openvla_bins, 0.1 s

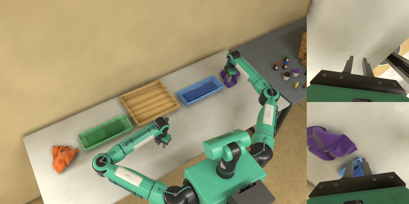R 540 -168 2030, 4 64 77, 6 76 -64, 26. L 47 259 1705, 2 64 77, 85 40 -35, 29. Base. Camera 1566, -2 -64 -77

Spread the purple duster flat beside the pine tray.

130 128 130 129 137 138 56 128 128 128 128 128 128 66 128 128 128
